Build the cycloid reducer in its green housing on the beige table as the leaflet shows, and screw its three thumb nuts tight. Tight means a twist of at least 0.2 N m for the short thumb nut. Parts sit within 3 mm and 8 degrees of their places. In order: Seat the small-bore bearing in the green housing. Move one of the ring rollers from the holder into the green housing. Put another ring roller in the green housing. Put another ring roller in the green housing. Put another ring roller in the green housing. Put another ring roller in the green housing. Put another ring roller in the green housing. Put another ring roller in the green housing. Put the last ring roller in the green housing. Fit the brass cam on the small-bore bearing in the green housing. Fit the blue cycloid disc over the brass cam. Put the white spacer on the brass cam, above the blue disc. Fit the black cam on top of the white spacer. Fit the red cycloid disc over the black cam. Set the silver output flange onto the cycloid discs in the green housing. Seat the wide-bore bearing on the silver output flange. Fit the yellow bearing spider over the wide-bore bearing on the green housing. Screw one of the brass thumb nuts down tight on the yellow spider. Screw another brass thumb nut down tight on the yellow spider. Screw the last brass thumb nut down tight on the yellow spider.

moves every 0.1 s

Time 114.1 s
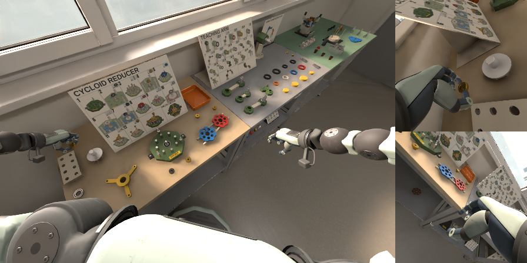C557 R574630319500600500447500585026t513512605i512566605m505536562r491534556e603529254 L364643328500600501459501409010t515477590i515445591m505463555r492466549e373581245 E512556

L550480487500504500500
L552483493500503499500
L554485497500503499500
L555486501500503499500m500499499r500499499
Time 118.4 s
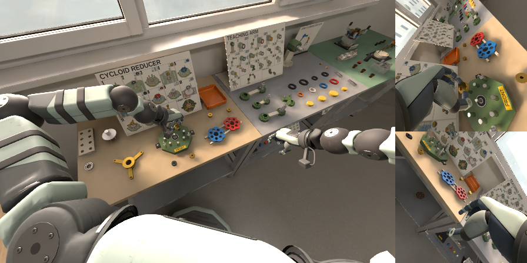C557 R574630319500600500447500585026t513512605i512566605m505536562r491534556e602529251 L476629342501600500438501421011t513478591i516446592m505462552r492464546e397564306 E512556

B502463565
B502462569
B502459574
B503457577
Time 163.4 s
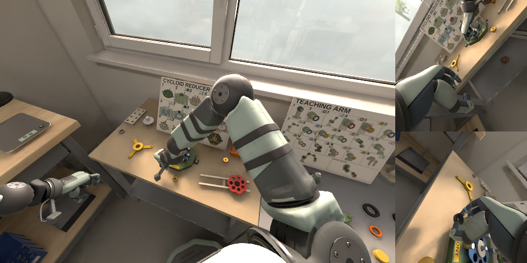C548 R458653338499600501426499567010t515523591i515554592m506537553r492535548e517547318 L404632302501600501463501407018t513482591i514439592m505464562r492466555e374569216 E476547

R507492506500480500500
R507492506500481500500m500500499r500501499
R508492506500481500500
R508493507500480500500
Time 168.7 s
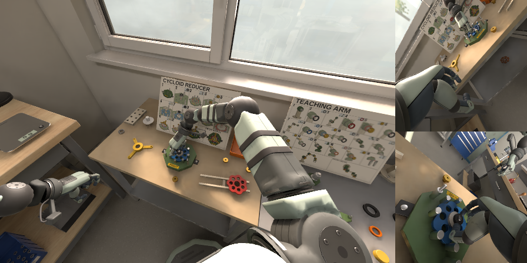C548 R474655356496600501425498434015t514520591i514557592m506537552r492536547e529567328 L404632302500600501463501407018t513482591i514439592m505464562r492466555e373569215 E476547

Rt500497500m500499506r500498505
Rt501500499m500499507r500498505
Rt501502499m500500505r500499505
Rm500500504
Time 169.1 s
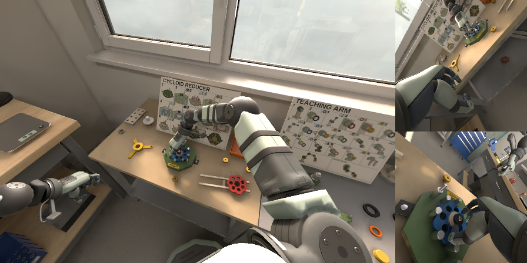C548 R474655356496600501425498434019t514517591i514561592m506536560r492533553e528567328 L404632302500600501463501407018t513482591i514439592m505464562r492466555e373569215 E476547

hold
Rr500500501
hold
R501497499
R501492499
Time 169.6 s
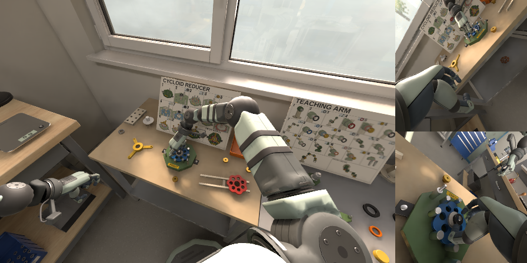C548 R474654356496600501425498434018t514518590i514561592m506536562r492533555e528567328 L404632302500600501463501407018t513482591i514439592m505464562r492466555e373569215 E476547

R504487499500501500500
R511485497500505500500
R519484495500509500500
R524485493500514500500
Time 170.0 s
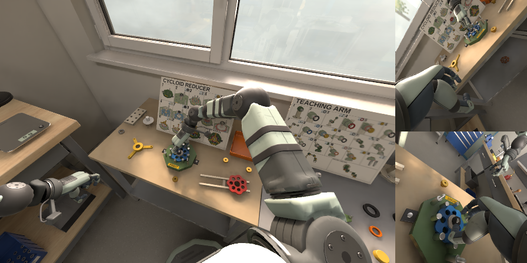C548 R479648355497600502420498441018t514518590i514561592m506536562r492533555e532559327 L404632302501600501462501407018t513482591i514439592m505464562r492466555e373569215 E476547

R526486492499518500500
R527487492499519500500e528474494
R527488492499519500500e528476492
R526488492500519499500e526478491
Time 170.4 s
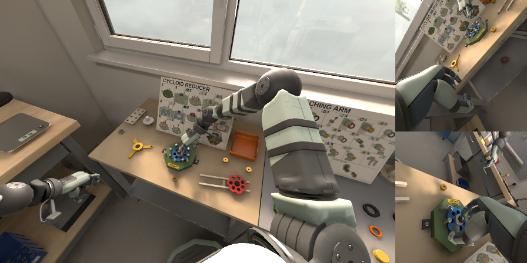C548 R490643352498600502406498465018t514518590i514561592m506536562r492533555e543547324 L404632302501600501463501407018t513482591i514439592m505464562r492466555e373569215 E476547

R527489493500519499500e526480490
R527489493499518500500e525482489
R527489492499519500500e525483488
R526490492499519500500
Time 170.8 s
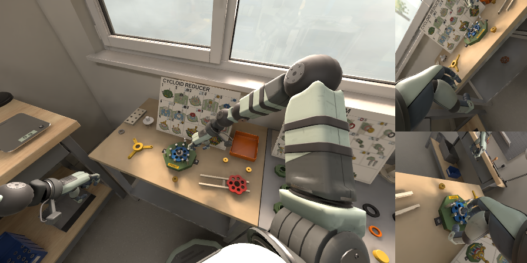C548 R501639349499600502400499492018t514518590i514561592m506536562r492533555e554538319 L404632302500600501463501407018t513482591i514439592m505464562r492466555e373569215 E476547

R527490492499519499500
R527490493499518499500
R527490493500518500500
R527491492499519500500
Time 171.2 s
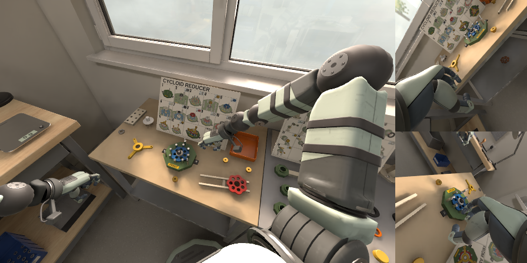C548 R512635346499600501402499519018t514518590i514561592m506536562r492533555e565532312 L404632302500600501463501407018t513482591i514439592m505464562r492466555e373569215 E476547

R527492492499518500500
R528493492499514500500
R526495493500509500500
R518500495500505500500
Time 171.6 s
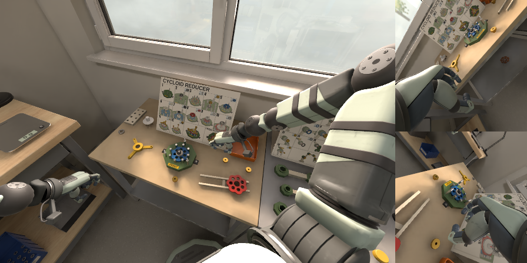C548 R523632344499600501407499537018t514518590i514561592m506536562r492533555e573528305 L404632302500600501463501407018t513482591i514439592m505464562r492466555e373569216 E476547

R510504497
hold
R501501499
hold
hold
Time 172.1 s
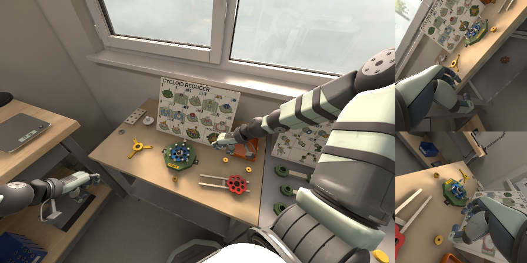C548 R524634343500600500407499538018t514518590i514561592m506536562r492533555e575529304 L404632302500600501462501407018t513482591i514439592m505464562r492466555e373569216 E476547

B500501499
B501505492
B504512480
B507520467
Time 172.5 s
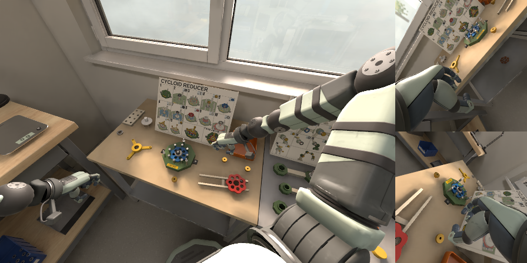C548 R524634343499600500407499538018t514518590i514561592m506536562r492533555e574529304 L403632302500600501463501407018t513482591i514439592m505464562r492466555e372569216 E476547

B509528455
B511534445
B514539437
B516543429
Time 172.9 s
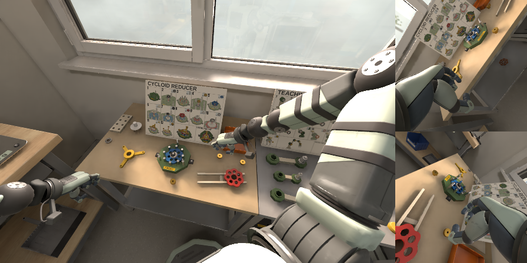C548 R524634343500600500407499538018t514518590i514561592m506536562r492533555e575529305 L404632302500600501463501407018t513482591i514439592m505464562r492466555e373569216 E476547

B517546423
B518547421
B518548421
B517547422
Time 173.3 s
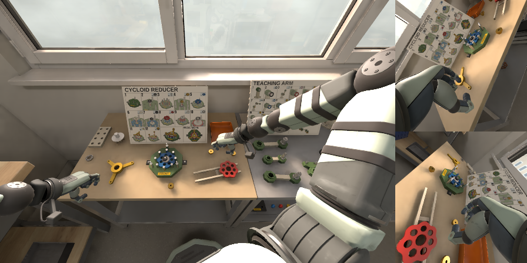C548 R524634343500600500407499538018t514518590i514561592m506536562r492533555e575529304 L404632302500600501463501407018t513482591i514439592m505464562r492466555e373569216 E476547

B516544427
B515542432
B513537439
B511531449
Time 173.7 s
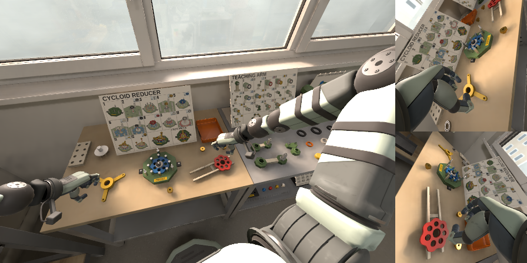C548 R525634343500600500407500538018t514518590i514561592m506536562r492533555e576529304 L404632302501600501462501407018t513482591i514439592m505464562r492466555e374569216 E476547

B509524460
B506517472
B502509485
hold
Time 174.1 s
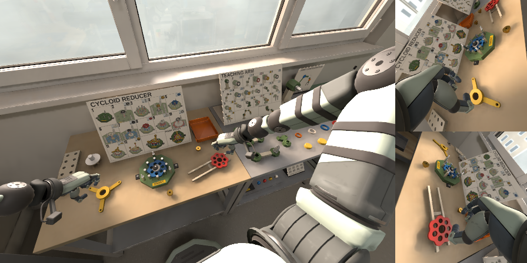C548 R525634343500600500407500538018t514518590i514561592m506536562r492533555e576529304 L404632302501600500462501407018t513482591i514439592m505464562r492466555e374569215 E476547

hold
hold
hold
hold
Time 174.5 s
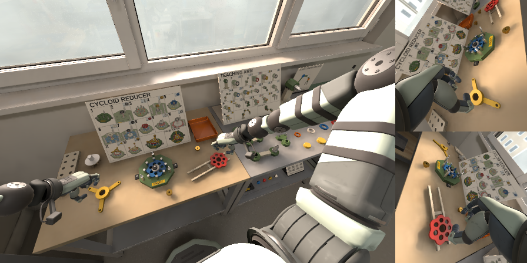C548 R524634343499600500407499538018t514518590i514561592m506536562r492533555e575529304 L404632302500600501463501407018t513482591i514439592m505464562r492466555e373569216 E476547

hold
hold
hold
E509502
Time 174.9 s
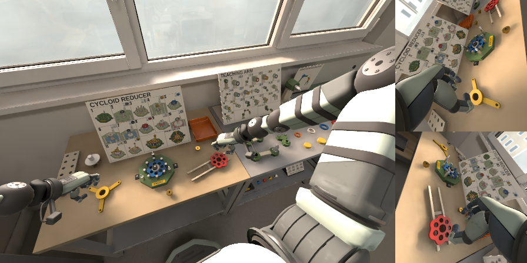C548 R525634343500600500407500538018t514518590i514561592m506536562r492533555e575529304 L404632302500600501462501407018t513482591i514439592m505464562r492466555e373569216 E476547

E533506
E562511
E583515
E584515
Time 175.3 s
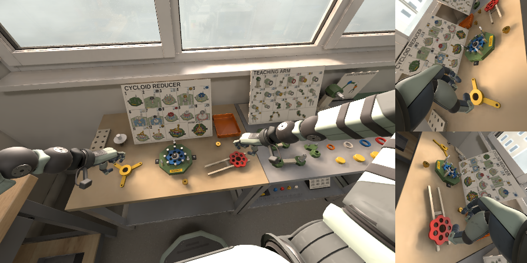C551 R551633333500600500419500559018t514518590i514561592m506536562r492533555e590528283 L424631323501600500441501419018t513482591i514439592m505464562r492466555e373568247 E490550

E561511
hold
hold
hold
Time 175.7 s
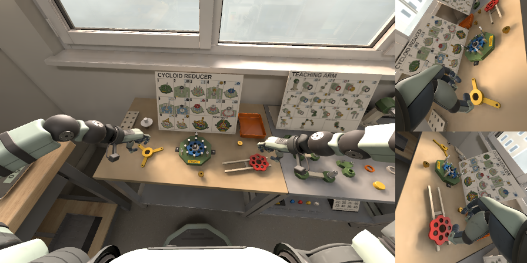C552 R567632324500600500430500571018t514518590i514561592m506536562r492533555e598527268 L440631334501600500429501430018t513482591i514439592m505464562r492466555e377567267 E499552

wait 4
Rt500499502i500501503
Rt500493509i498509510
Rt500482513i499520512
Rt502475510i500523508
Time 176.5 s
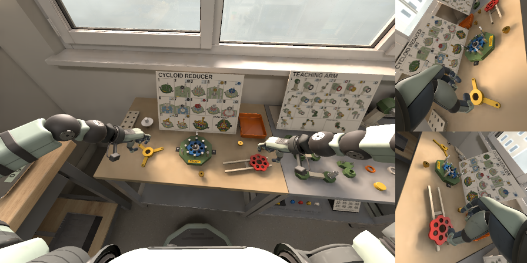C552 R567632324500600500430500572037t514507602i512577604m506536562r492533555e598527268 L440631334501600500429501430018t513482591i514439592m505464562r492466555e377567267 E500552

Rt500480504i501517502
Rt499489500
Rt498496500
Rt498497500
hold
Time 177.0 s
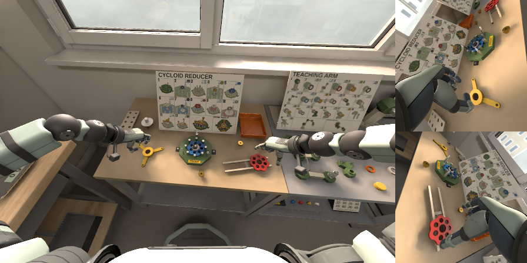C552 R567632324500600500430500572059t513490604i513589604m506536562r492533555e598527268 L440631334501600500429501430018t513482591i514439592m505464562r492466555e377567267 E500552

hold
hold
R500503500500497500500t500504501i500493501
R501507501500493500500t500507501i500489501
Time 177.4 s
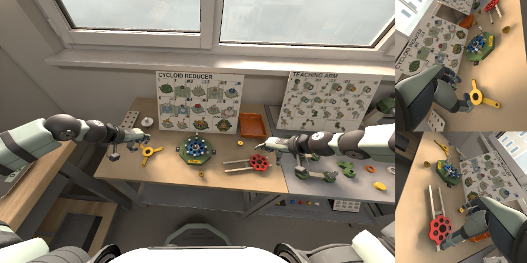C552 R567633324500600500428500570057t512491604i513584605m506536562r492533555e598528268 L440631334501600500429501430018t513482591i514439592m505464562r492466555e377567268 E500552

R501510502500489500500t500510501i500488501
R502512502500487500500t500511501i500489501
R502513502500485500500i500489500
R501512501501484500500t500505499i500489500
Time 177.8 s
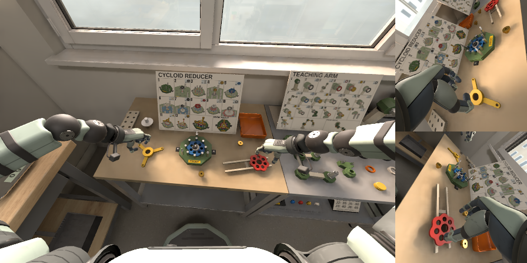C552 R568639325500600500416500554037t512504606i513570605m506536562r492533555e598532273 L440631334501600500429501430018t513482591i514439592m505464562r492466555e377567267 E500552

R501512501501484500500t500504499i500496500
R501512502500485500500t500506499i500496500
R502513502500485499500t500509500
R501513502500485499500t500501500i500499500
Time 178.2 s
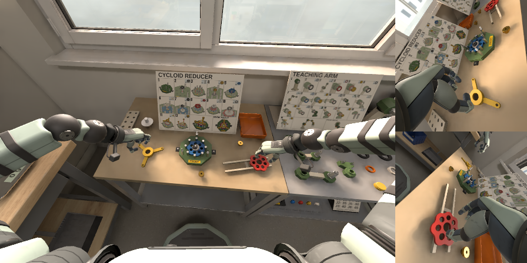C552 R568644326500600500406500534027t512511605i513565605m506536562r492533555e597537280 L440631334501600500429501430018t513482591i514439592m505464562r492466555e377567267 E500552

R501513501500485500500t500503500i500493500
R501512501500485500500t500500499i500499500
R502513502501486500500t500504500
R502513502500489500500t500502500i500500499
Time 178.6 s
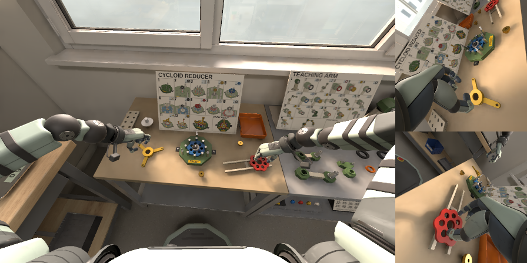C552 R568650327500600500401500513025t512512604i513563605m506536562r492533555e595543286 L440631334501600500429501430018t513482591i514439592m505464562r492466555e377567267 E500552

R501511501500494500500t500503500i500501500
R500509500
R500505499t500502500
hold
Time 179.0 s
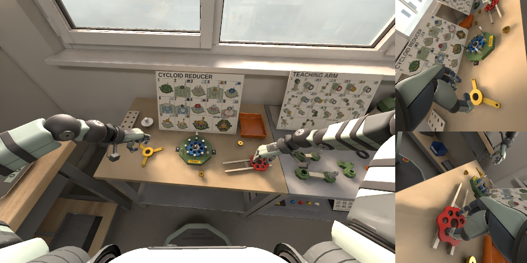C552 R569653327500600500401500510022t513515605i513563605m506536562r492533555e594547289 L440631334501600500429501430018t513482591i514439592m505464562r492466555e377567267 E500552

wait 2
Li499499501
Lt501504506i498494508
Lt501514513i498483513
Lt501524512i499478511
Lt501524506i501482504
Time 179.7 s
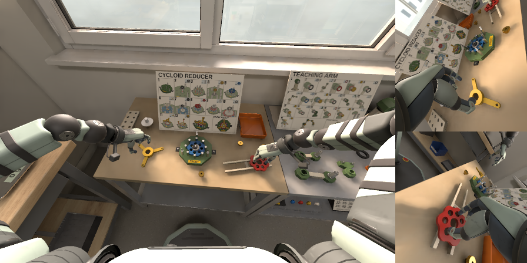C552 R569653327500600500401500510022t513515605i513563605m506536562r492533555e594547289 L440631334501600500429501430040t514495603i512422605m505464562r492466555e377567267 E500552

Lt498515500i501491500
Li501496499
Lt498502499
hold
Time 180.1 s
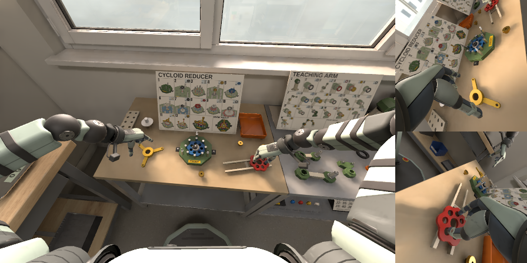C552 R569653327500600500401500510022t513515605i513563605m506536562r492533555e594547289 L440631334501600500429501430060t513510603i513412604m505464562r492466555e377567267 E500552

R500500499
R500504500
R500509500500499500500
R500510499
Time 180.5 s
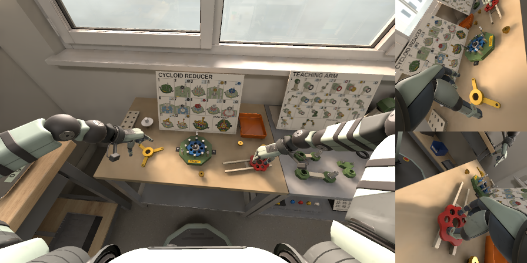C552 R569656327500600500400500510022t513515605i513563605m506536562r492533555e594548290 L440631334501600500429501430060t512510603i513411604m505464562r492466555e377567267 E500552

R500507499
R500504499
hold
hold
R500499499500500499500
